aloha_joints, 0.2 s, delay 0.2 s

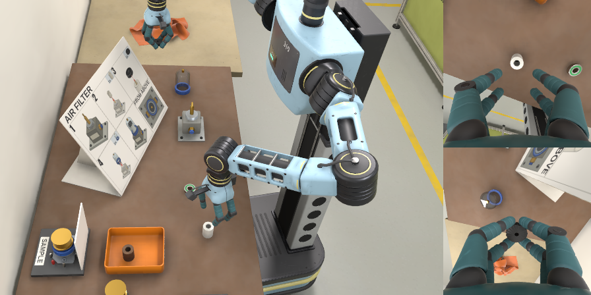R joints 112 74 -108 113 -83 91 -148, 428 -329 205, 0 0 -100, 100 10 0, 4, tips 20 -10 128, 19 11 129, -19 9 128, -19 -11 129. L joints 109 80 -123 124 -96 76 -31, 378 322 98, 0 0 -100, 27 -96 0, 47, tips 19 32 131, 19 -31 131, -19 -32 131, -19 31 131. Torso joints 748. Base. Camera 629 1024 1109, -23 -66 -72, -96 25 8
[1.901, 1.399, -2.149, 2.156, -1.667, 1.333, -0.542, 0.42, 0.019, 0.032, 0.131, 0.019, -0.031, 0.131, -0.019, -0.032, 0.131, -0.019, 0.031, 0.131, 1.962, 1.291, -1.884, 1.964, -1.451, 1.588, -2.580, 0.04, 0.020, -0.010, 0.128, 0.019, 0.011, 0.129, -0.019, 0.009, 0.128, -0.019, -0.011, 0.129, 0.748, 0.000, 0.000, 0.000]

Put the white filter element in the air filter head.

[1.836, 1.372, -2.181, 2.129, -1.718, 1.251, -0.529, 0.43, 0.019, 0.032, 0.131, 0.019, -0.032, 0.131, -0.019, -0.032, 0.131, -0.019, 0.031, 0.131, 1.962, 1.290, -1.884, 1.963, -1.451, 1.588, -2.580, 0.00, 0.019, 0.002, 0.122, 0.019, -0.012, 0.116, -0.019, -0.012, 0.117, -0.019, 0.012, 0.116, 0.748, 0.000, 0.000, 0.000]
